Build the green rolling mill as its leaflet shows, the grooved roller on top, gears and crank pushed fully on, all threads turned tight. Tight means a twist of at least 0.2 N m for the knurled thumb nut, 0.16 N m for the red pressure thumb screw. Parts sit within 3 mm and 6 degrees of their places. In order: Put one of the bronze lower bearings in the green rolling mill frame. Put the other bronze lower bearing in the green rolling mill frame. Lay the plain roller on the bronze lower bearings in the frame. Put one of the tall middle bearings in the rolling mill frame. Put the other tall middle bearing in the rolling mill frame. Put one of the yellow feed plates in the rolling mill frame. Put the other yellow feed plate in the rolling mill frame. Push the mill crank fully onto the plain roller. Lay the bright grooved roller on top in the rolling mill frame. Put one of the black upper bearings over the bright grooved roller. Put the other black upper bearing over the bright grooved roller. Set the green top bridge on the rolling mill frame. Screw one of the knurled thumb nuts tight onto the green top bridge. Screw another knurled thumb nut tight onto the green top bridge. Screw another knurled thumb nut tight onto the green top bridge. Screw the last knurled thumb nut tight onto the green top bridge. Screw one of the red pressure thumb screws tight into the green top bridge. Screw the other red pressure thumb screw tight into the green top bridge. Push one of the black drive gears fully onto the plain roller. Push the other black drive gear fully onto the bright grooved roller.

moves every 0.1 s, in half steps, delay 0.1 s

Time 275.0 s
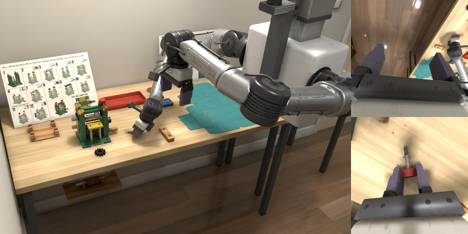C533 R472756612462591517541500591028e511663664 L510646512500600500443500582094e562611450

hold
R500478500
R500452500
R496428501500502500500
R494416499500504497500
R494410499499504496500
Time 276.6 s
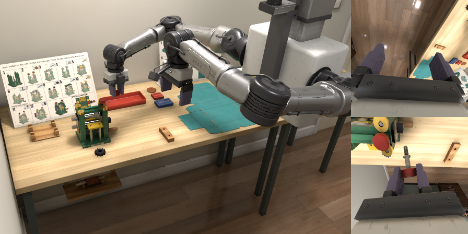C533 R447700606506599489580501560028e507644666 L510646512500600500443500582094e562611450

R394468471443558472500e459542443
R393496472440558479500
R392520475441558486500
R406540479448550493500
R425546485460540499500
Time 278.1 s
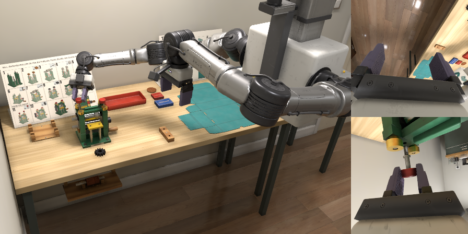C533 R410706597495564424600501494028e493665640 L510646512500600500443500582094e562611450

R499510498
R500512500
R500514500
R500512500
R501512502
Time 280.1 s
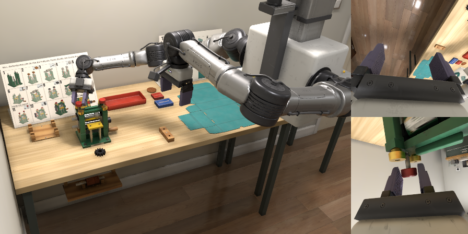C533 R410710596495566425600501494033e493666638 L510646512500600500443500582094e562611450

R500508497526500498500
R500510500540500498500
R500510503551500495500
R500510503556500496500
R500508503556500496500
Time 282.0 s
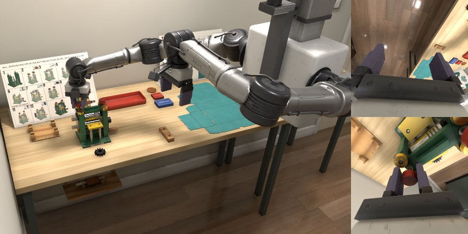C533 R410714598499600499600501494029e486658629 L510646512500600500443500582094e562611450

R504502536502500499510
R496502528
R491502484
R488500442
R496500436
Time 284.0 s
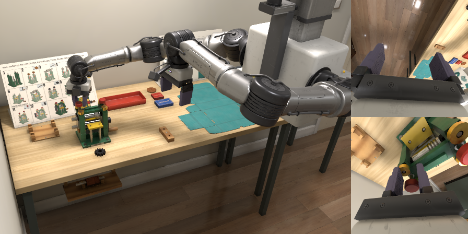C533 R410715603500600499600500495031e486657631 L510646512500600500443500582094e562611450

R496498434
R507498475
R510498535
R510500575
R503502565
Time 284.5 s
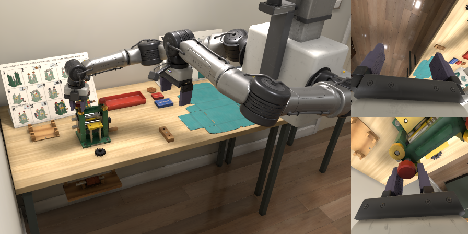C533 R410714595499600499600501495032e485658628 L509646511500600500443500582094e562611450

R493502525
R488500464
R490498425
R497498435
R507498475
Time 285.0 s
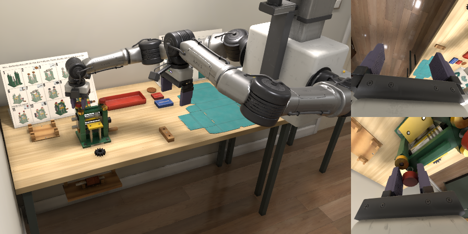C533 R410715596500600499600500495032e485658626 L510646512500600500443500582094e562611450

R510498535
R510500575
R503502565
R493502525
R488500464
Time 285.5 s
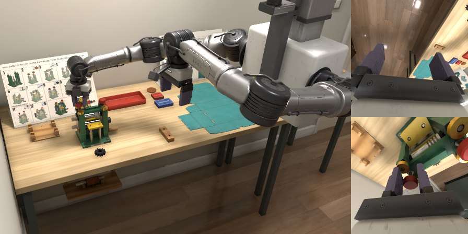C533 R410714603499600499600501495031e487657632 L510646512500600500443500582094e562611450

R490500425
R497498435
R507498475
R512498536
R510500575
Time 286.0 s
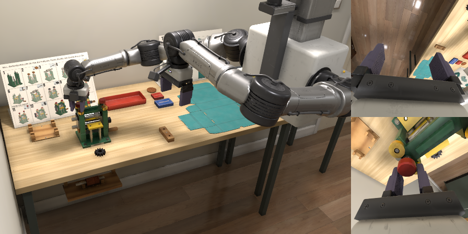C533 R410714592499600499600501495031e485658626 L509646511500600500443500582094e562611450

R503502565
R493502525
R490502465
R490500425
R496498434
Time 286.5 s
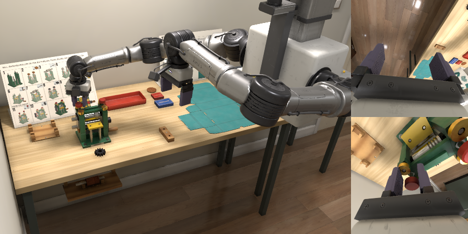C533 R410715601500600499600500495031e486658629 L510646512500600500443500582094e562611450

R507498475
R510498535
R510500572
R506502545
R498502494
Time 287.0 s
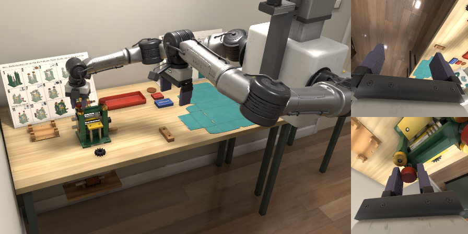C533 R410714599499600499600501495032e486658630 L509646511500600500443500582094e562611450

R496502471
hold
R500500500
hold
hold
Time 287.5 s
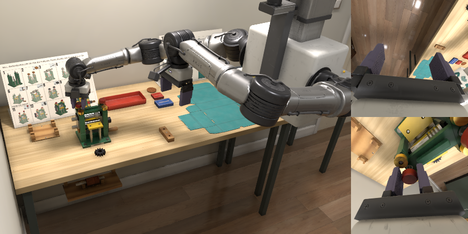C533 R410714598500600499600500494031e486658628 L510646512500600500443500582094e562611450

hold
R506500515
R508500529
R500502530
R491502511
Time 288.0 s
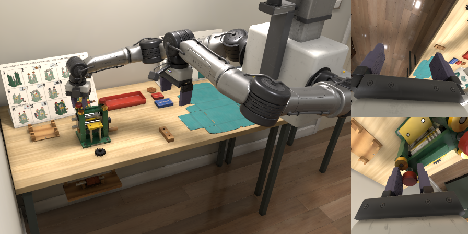C533 R410714600499600499600501495031e486658631 L509646512500600500443500582094e562611450

R489500468
R489498434
R498498442
R508498477
R512500533
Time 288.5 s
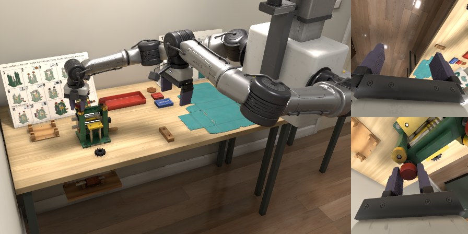C533 R410714593500600499600500495031e485658625 L510646512500600500443500582094e562611450

R511500569
R502502563
R491502529
R488500467
R490498428
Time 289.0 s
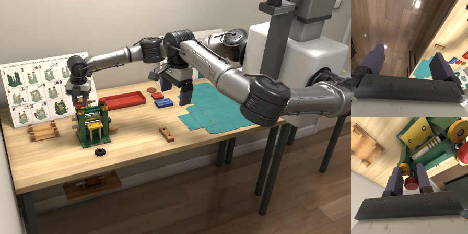C533 R410714603500600499600500495032e486657631 L510646512500600500443500582094e562611450

R498498437
R509498471
R512500531
R511500569
R502502560
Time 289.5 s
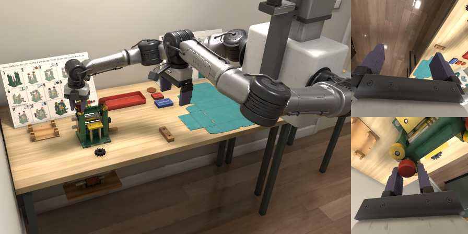C533 R410714595499600499600501495032e485658628 L509646511500600500443500582094e562611450

R492504526
R488502469
R489500431
R498498437
R508498467
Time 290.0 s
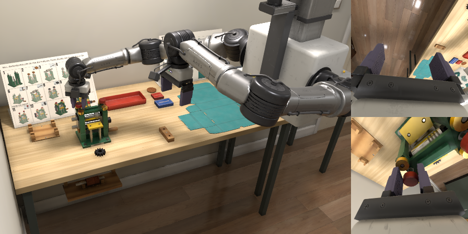C533 R410715598500600500600500494032e485658627 L510646512500600500443500582094e562611450

R512500531
R511502566500502500506
R505504541502502499500
R497504492
R496502478
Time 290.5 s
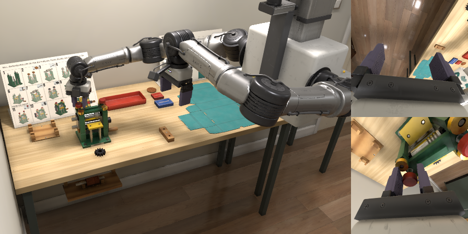C533 R410714600499600499600501494031e486658631 L509646512500600500443500582094e562611450

hold
hold
hold
hold
hold
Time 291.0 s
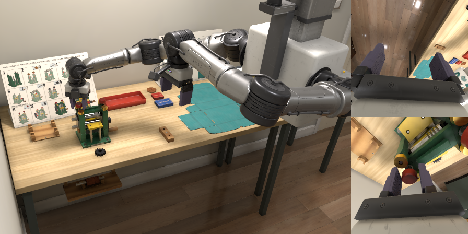C533 R410714598500600500600500494038e486658628 L510646512500600500443500582094e562611450

R500478500
R500452500
R498424501
R500412500500498500500
R500424500
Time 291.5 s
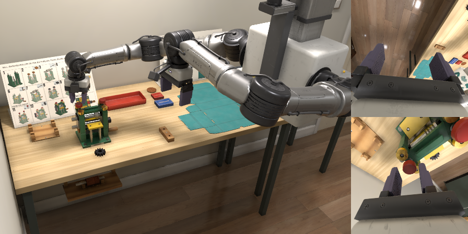C533 R410705598499600500600501494038e485654630 L510646512500600500443500582094e562611450

R500448500
R502474499
hold
R500500500
hold
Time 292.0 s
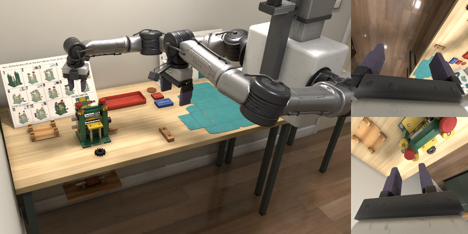C533 R410693598499600500600501495038e485650632 L510646512500600500443500582094e562611450

hold
B506499498
B516497494
B529496490
B540495486
B549494483
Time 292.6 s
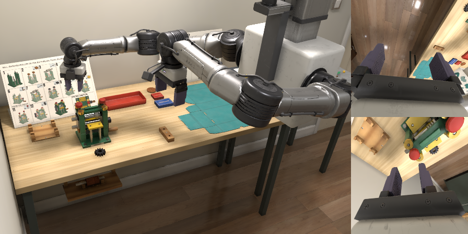C533 R405693599499600500600501493038e480650631 L503646511500600500445500583094e555611448

B556494480
B561494478
B564494477
B565495477
B563497478
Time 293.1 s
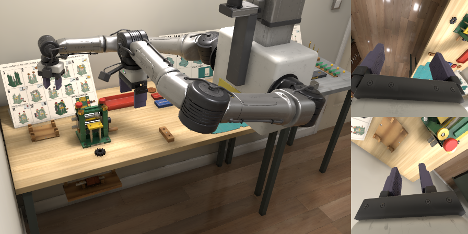C533 R381693600499600500599501486038e459650627 L472646505500600500451500587094e519611439

B559499479
B553500481
B545500484
B536500487
B525500491
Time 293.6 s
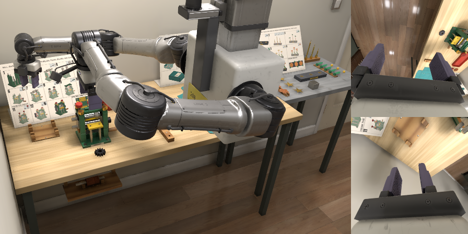C533 R358692600499600500598501479038e438650622 L442646499500600500458500591094e484611430

B513501495
hold
hold
hold
hold
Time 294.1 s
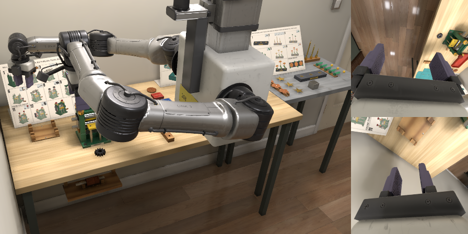C533 R354693601499600500597500477038e434650621 L436646498500600500460500591094e476611428

hold
hold
hold
R500500500500498500500
R502498499501494502500
R500496497501488502500
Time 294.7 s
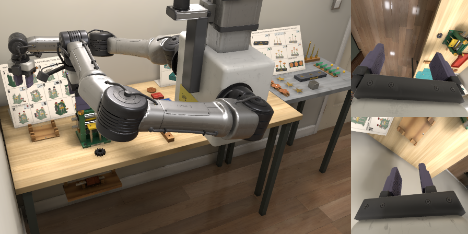C533 R354693601499600500598501478038e434650621 L436646498500600500459500591094e476611428

R501496494503480500500
R502496493504474502500
R506496491505466504500
R507494490505460504500
R508494487505454504500e504488512
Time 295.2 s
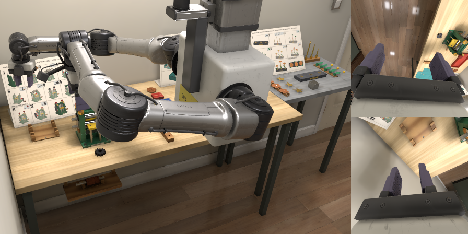C533 R355691599496600503600503502038e434649622 L436646498500600500459500591094e476611428

R509494486507448502500e508486514
R511494485510442503500e508486514
R516496481510438503500
R519498481510434500500
R523500481512428499500e509490516
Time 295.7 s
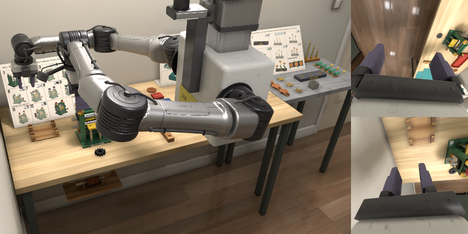C533 R358690595491599507585504553038e436646626 L436646498500600500459500591094e476611428

R526502478513424498500e510484517
R531504478512422496500e514488519
R535508477512418493500e513488518
R541510478512414493500e514490519
R544512478512414493500e514488519
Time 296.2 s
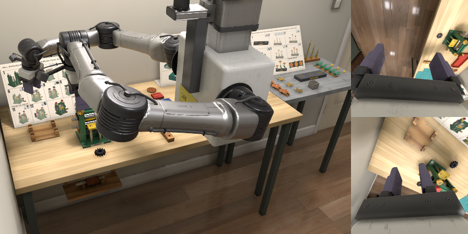C533 R367691589486598511526492596038e439643630 L436646498500600500459500591094e476611428

R551516478514412492500e518492521
R555516477513412491500e517492520
R557518480512412489500e517490520
R560520481512412486500e516488518
R565520480511414487500e520494520
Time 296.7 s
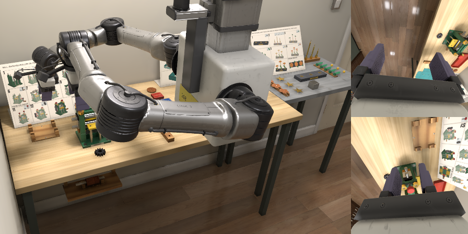C533 R381696583484598511445482582038e444640636 L436646498500600500459500591094e476611428

R567520481508414487500e519494519
R570522484508416487500e519492519
R571520485508418487500e516492515
R571518485505422486500e516492515
R571516485503426488500
